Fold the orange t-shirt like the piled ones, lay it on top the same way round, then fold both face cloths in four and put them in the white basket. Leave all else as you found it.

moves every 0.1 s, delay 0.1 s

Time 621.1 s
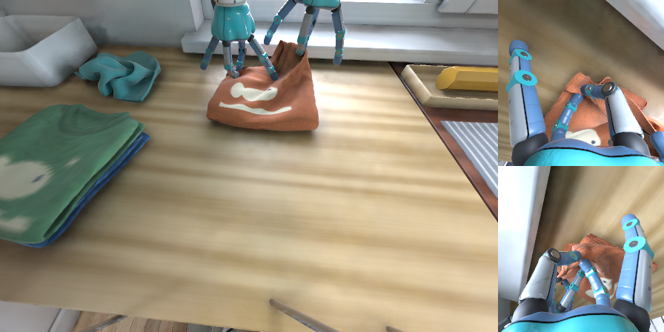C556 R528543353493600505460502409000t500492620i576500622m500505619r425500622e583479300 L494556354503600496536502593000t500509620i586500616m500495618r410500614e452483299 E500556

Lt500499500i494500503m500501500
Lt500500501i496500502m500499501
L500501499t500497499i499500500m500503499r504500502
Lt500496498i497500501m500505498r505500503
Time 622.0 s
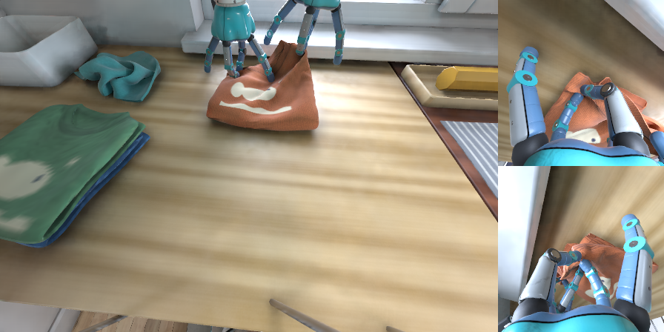C556 R528543353493600505460502409000t500492620i576500622m500505619r425500622e583479300 L494557354504600496536502593000t500508620i577500621m500496618r418500619e452483299 E500556

Lt500476481i498500501m500530471r504500502
Lr504500502
hold
Lt500477480r504500502
hold
Lr504500502
hold
hold
Lr504500502
hold
L500501499
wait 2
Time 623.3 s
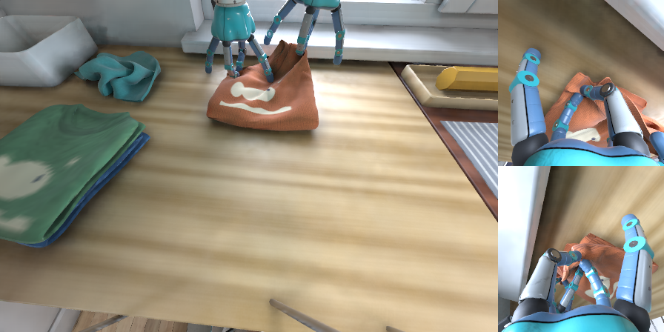C556 R528543353493600505460502409000t500492620i576500622m500505619r425500622e583479300 L494557354504600496536502593000t500507620i575500622m500496618r420500620e452483298 E500556

R500498499 L499498498
L499496498
R499497498 L498493498r504500502
R499496497 L498490498
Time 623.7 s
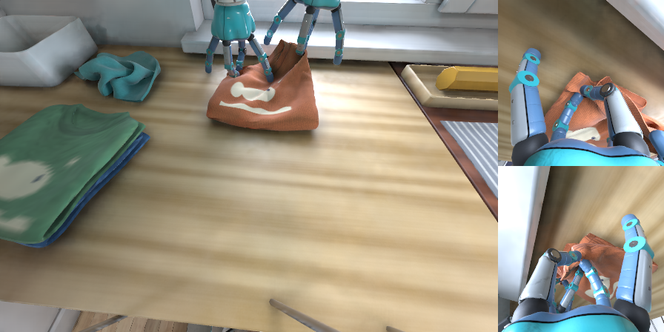C556 R528543353493600505460502409000t500492620i576500622m500505619r425500622e583478300 L494556354504600496536502593000t500507620i575500622m500496618r421500620e451483299 E500556

R499495496 L498487498
R499495495 L499486497
R499495495 L499486497r502500501
R499495495 L499486496500501500500
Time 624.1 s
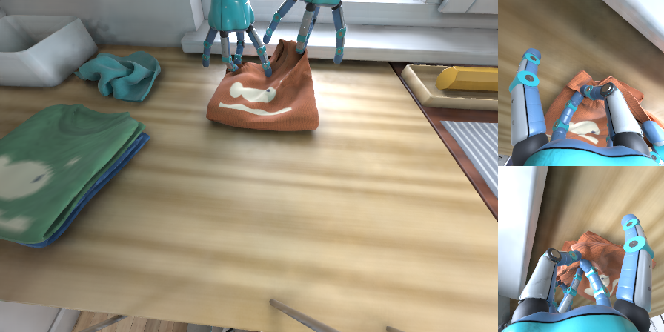C556 R528542352493600505460502409000t500492620i576500622m500505619r425500622e584478300 L493552353503600497536502593000t500508620i575500622m500497618r424500622e446480301 E500556

R498494494499501500500 L498486495501502499500r501500500
R498493493498501499500 L498487494502503499500t500476480
R498493493 L498488495502503499500
R498494494499500499500 L499489495501503499500
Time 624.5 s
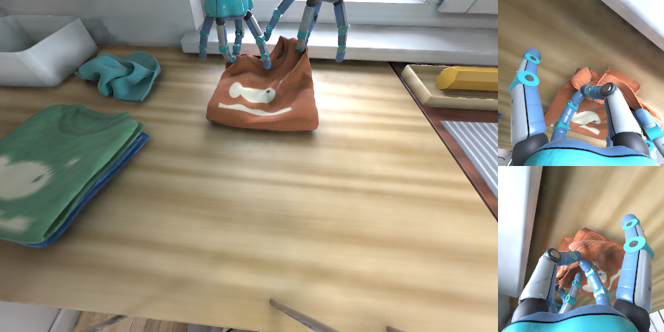C556 R527540349494600504459501409000t500492620i576500622m500505619r425500622e585477300 L492546351504600498538500592000t500508620i575500622m500498618r425500622e440476303 E500556

R499495495 L499491495
R499496496499500500500 L499494496501501500500
L499496498
hold
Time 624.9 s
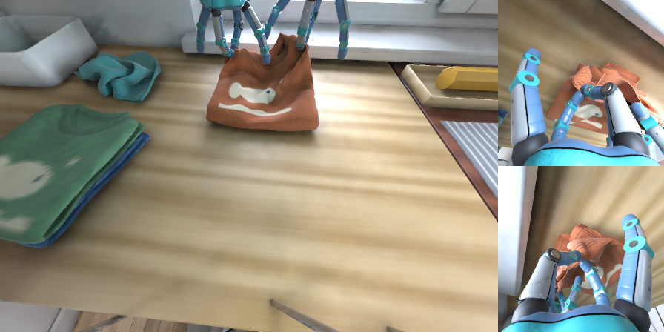C556 R526538348495600503459500409000t500492620i576500622m500505619r425500622e585476300 L492543350504600500541499591000t500508620i575500622m500498618r425500622e436474304 E500556

hold
hold
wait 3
R500496497 L500496497
R500493494 L500493495
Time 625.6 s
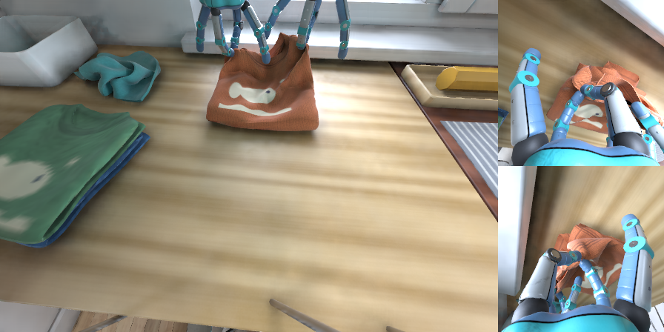C556 R526538347495600502459500409000t500492620i576500622m500505619r425500622e585476300 L492543350504600500541498591000t500508620i575500622m500498618r425500622e436474304 E500556

R500490492 L500490493
R500488490499501500500 L500488491
R499486488 L499486489499501499500
R498486486 L499485488
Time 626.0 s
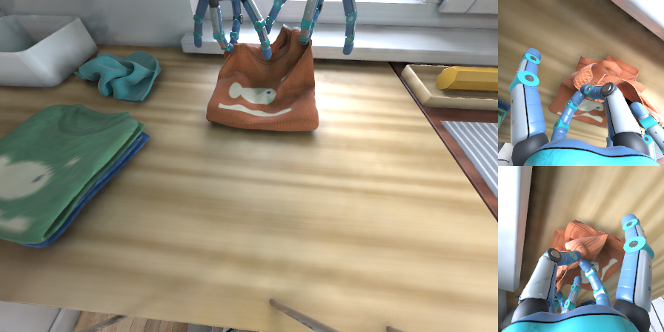C556 R526534344495600502458499409000t500492620i576500622m500505619r425500622e587475300 L492539347505600500541498591000t500508620i575500622m500498618r425500622e433471304 E500556

R499486484 L499485486
R499487484499500500500 L500486486
R499488484 L499488486
R499489483e507491499 L499490485
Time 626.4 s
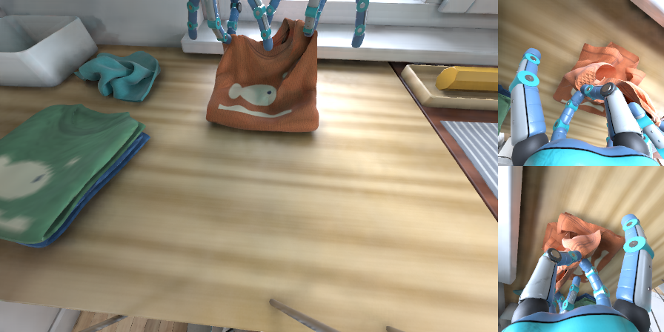C556 R526529338495600501458499409000t500492620i576500622m500505619r425500622e590472300 L491533341505600499542498591000t500508620i575500622m500498618r425500622e428467304 E500556

R499490482e507491499 L498491485
R499491482e505496499 L499491484
R499491482 L499491484
R499491482499500500500 L499492484
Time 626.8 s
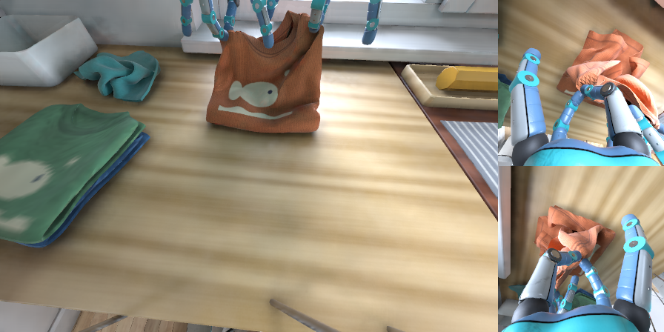C556 R525525330495600501458499409000t500492620i576500622m500505619r425500622e593469299 L491530335505600499542498591000t500508620i575500622m500498618r425500622e424465304 E500556

R499492481 L498493483
R499493481 L498494483
R499494482 L499495484
R499495484 L499496486
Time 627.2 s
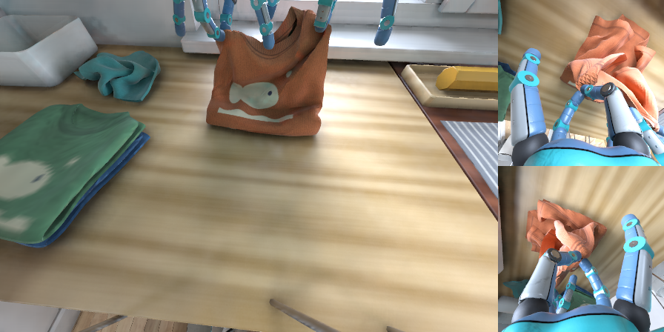C556 R525523323495600500458498409000t500492620i576500622m500505619r425500622e596468298 L490528328505600499542498591000t500508620i575500622m500498618r425500622e420463304 E500556

R499497488 L499497489
R499498491 L499497492
R500498495
hold
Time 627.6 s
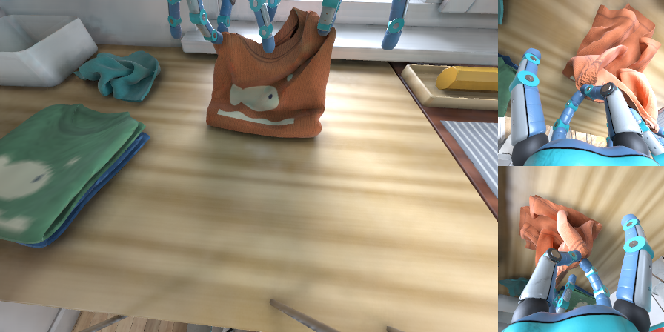C556 R524522318495600500458498409000t500492620i576500622m500505619r425500622e597468298 L490527324505600499542498591000t500508620i575500622m500498618r425500622e418462304 E500556

L500499499
hold
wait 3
B499500500
B491500500
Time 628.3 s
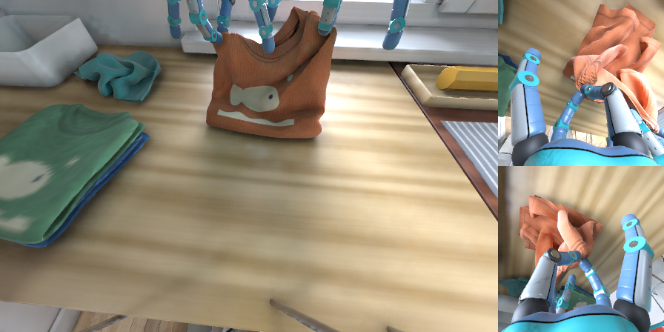C556 R524522318495600500458498409000t500492620i576500622m500505619r425500622e597468298 L490527324505600499542499591000t500508620i575500622m500498618r425500622e418462304 E500556

B478500500
B469500500
B471500500
B484500500
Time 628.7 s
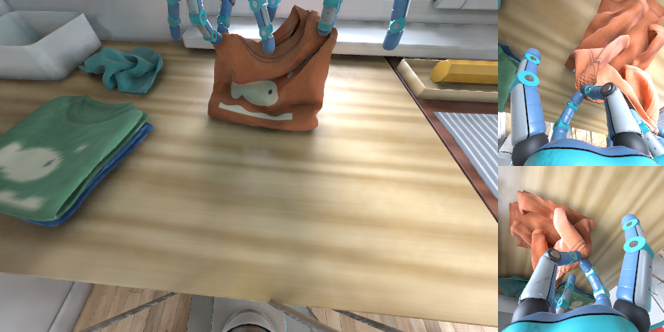C556 R524522318495600500458498409000t500492620i576500622m500505619r425500622e597468298 L490527324505600499542499591000t500508620i575500622m500498618r425500622e418462304 E500556

hold
hold
hold
hold
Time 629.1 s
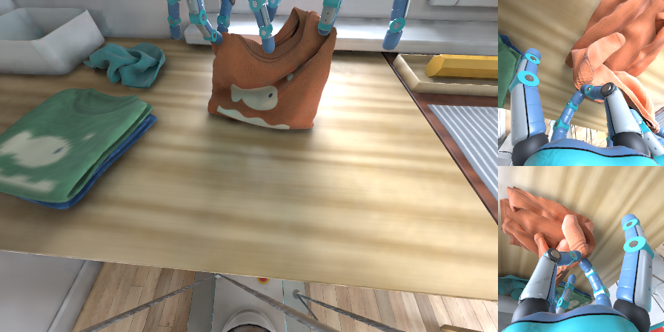C556 R524522318495600500458498409000t500492620i576500622m500505619r425500622e597468297 L490527324505600499542499591000t500508620i575500622m500498618r425500622e418462303 E500556

hold
hold
hold
hold
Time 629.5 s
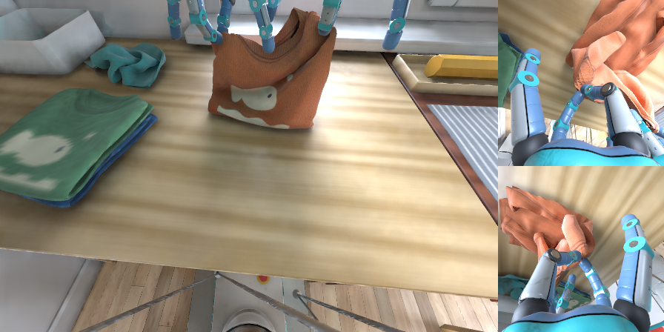C556 R524522318495600500458498409000t500492620i576500622m500505619r425500622e597468298 L490527324505600499542499591000t500508620i575500622m500498618r425500622e418462304 E500556

hold
hold
R500499496 L500499496
R499499492 L499499493
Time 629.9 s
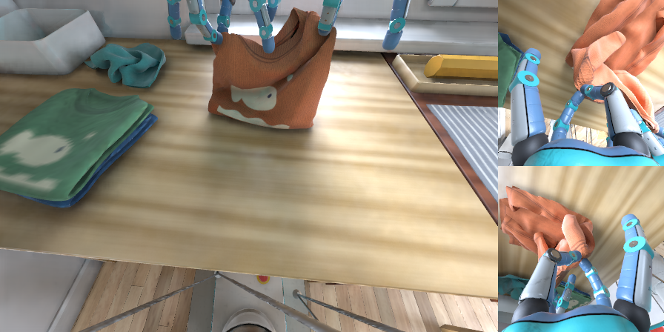C556 R524522318495600500458498409000t500492620i576500622m500505619r425500622e597468298 L490527324505600499542499591000t500508620i575500622m500498618r425500622e418462304 E500556

R499500489 L498500490
R498502486499500500500 L498501487499500500500
R498503483 L498501484
R498503481499499500500 L498502483
